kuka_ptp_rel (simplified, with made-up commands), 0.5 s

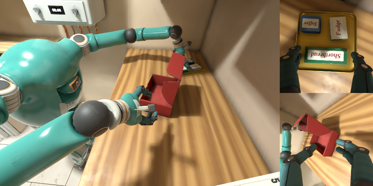R joints 98 79 -53 103 -62 45 -59, 589 -104 157, 37 78 -51, 36 -62 -70, 51, tips 0 -35 145, 12 34 146, -12 33 146. L joints 99 68 -53 62 65 -87 136, 701 449 43, 35 24 -90, 52 -85 -2, 126, tips 0 75 145, 12 -73 147, -12 -74 147. Torso joints 389. Base. Camera 637 -420 492, -20 72 -66, 96 27 1

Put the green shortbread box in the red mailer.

R: PTP_REL {A1 -0.01, A2 -0.07, A3 -0.01, A4 -0.10, A5 0.01, A6 0.03, A7 -0.05}
R: GRIP(51.5)
L: PTP_REL {A1 0.02, A2 -2.76, A3 0.14, A4 -6.32, A5 1.38, A6 -0.19, A7 -3.80}
